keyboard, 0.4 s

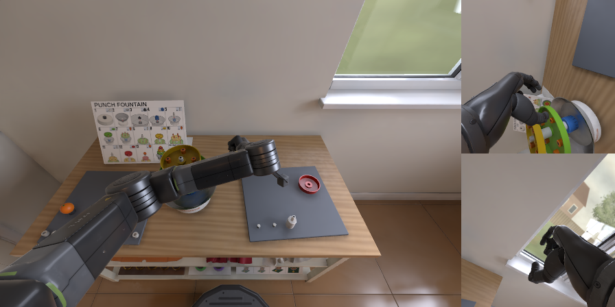R 397 -18 422, -1 87 50, 0 -50 87, 26, tips 16 19 106, 16 76 107, 6 44 74, -10 41 66, -21 39 60. L 1 475 420, -61 77 20, -34 -3 -94, 55, tips 15 -13 125, 24 -82 126, 6 -85 125, -10 -40 66, -21 -39 60. Base. Head 0 46. Camera 1462, 0 72 69, 100 0 0

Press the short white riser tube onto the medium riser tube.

R> x1 L> d75 f44 s44 k5 e3 l12 x11 thumb 0 2 0 index 0 3 0 middle 0 5 0
